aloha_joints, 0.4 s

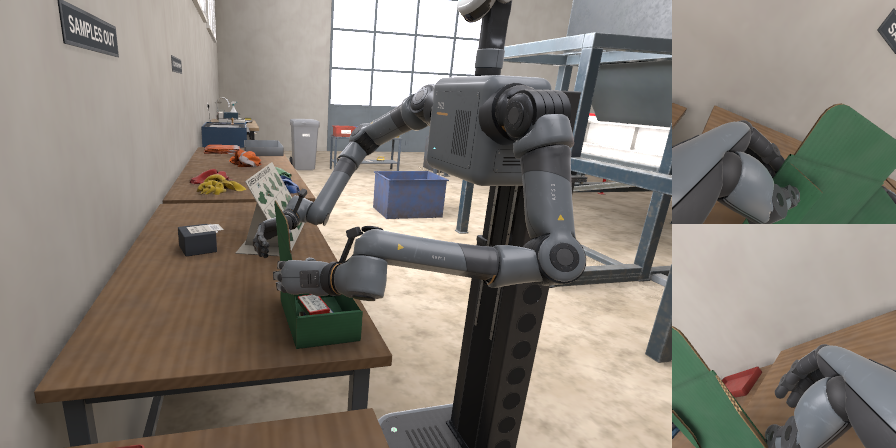R joints 32 61 -76 92 42 23 92, 555 -129 151, -2 94 -35, 100 3 1, 30, tips 16 24 123, 26 70 125, 6 71 124, -15 71 121. L joints -2 29 -12 105 84 -38 20, 545 120 188, 3 -94 -33, -100 -4 1, 0, tips 20 -38 122, 24 -55 124, 6 -54 125, -13 -53 121. Torso joints 792. Base. Camera 671 975 563, -24 -92 -30, -97 24 4
[-0.033, 0.509, -0.209, 1.838, 1.460, -0.670, 0.351, 0.00, 0.020, -0.038, 0.122, 0.024, -0.055, 0.124, 0.006, -0.054, 0.125, -0.013, -0.053, 0.121, 0.555, 1.071, -1.324, 1.599, 0.724, 0.407, 1.605, 0.31, 0.016, 0.024, 0.123, 0.026, 0.070, 0.125, 0.006, 0.071, 0.124, -0.015, 0.071, 0.121, 0.792, 0.000, 0.000, 0.000]

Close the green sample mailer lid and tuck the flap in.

[-0.032, 0.508, -0.221, 1.838, 1.443, -0.673, 0.360, 0.00, 0.020, -0.061, 0.112, 0.023, -0.041, 0.119, 0.006, -0.045, 0.120, -0.013, -0.049, 0.119, 0.407, 1.039, -1.135, 1.781, 0.766, 0.211, 1.458, 0.33, 0.017, 0.023, 0.123, 0.025, 0.071, 0.125, 0.006, 0.071, 0.124, -0.015, 0.071, 0.121, 0.791, 0.000, 0.000, 0.000]
